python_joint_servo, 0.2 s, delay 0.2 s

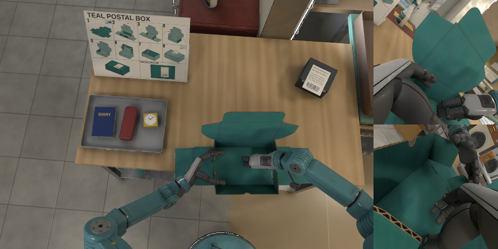R joints 60 25 -76 82 76 -47 -50, 501 -27 22, 25 2 -97, -3 100 1, 37, tips 15 24 124, 22 81 127, 4 69 126. L joints 51 52 -95 95 65 31 84, 456 105 92, 5 -100 -4, -100 -6 8, 93, tips 15 7 124, 21 -101 125, 6 -100 126. Torso joints 363. Base. Camera 237 221 1249, 31 2 -95, 7 -100 0
right.servo_j([1.051, 0.437, -1.320, 1.423, 1.333, -0.818, -0.870])
right.gripper.move(0.037)
right.move_thumb(0.015, 0.024, 0.124)
right.move_index(0.022, 0.081, 0.127)
right.move_middle(0.004, 0.069, 0.126)
left.servo_j([0.886, 0.909, -1.661, 1.652, 1.136, 0.542, 1.462])
left.gripper.move(0.093)
left.move_thumb(0.015, 0.007, 0.124)
left.move_index(0.021, -0.101, 0.125)
left.move_middle(0.006, -0.100, 0.126)
torso.move(0.363)
base.move(0.000, 0.000, 0.000)

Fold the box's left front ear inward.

right.servo_j([1.080, 0.579, -1.203, 1.626, 1.377, -0.860, -0.639])
right.gripper.move(0.034)
right.move_thumb(0.015, 0.022, 0.124)
right.move_index(0.022, 0.072, 0.125)
right.move_middle(0.004, 0.071, 0.126)
left.servo_j([0.870, 0.875, -1.666, 1.583, 1.095, 0.604, 1.459])
left.gripper.move(0.055)
left.move_thumb(0.015, -0.014, 0.125)
left.move_index(0.021, -0.081, 0.126)
left.move_middle(0.004, -0.080, 0.126)
